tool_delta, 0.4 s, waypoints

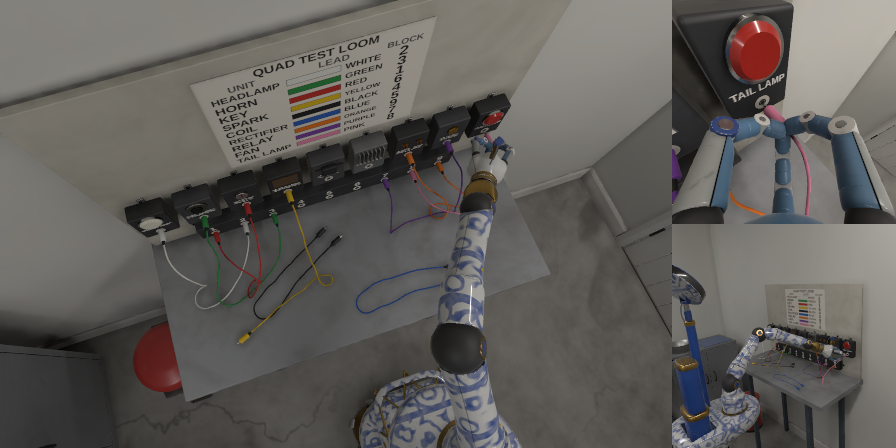R 396 1041 562, 35 41 84, 76 40 -51, 0, tips 0 -6 131, 8 3 134, -8 3 134. Base. Camera 1225, 0 95 32, 100 0 0

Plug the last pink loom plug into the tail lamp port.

R498496508500501500505t500510493i480490482m520490482 B500500500
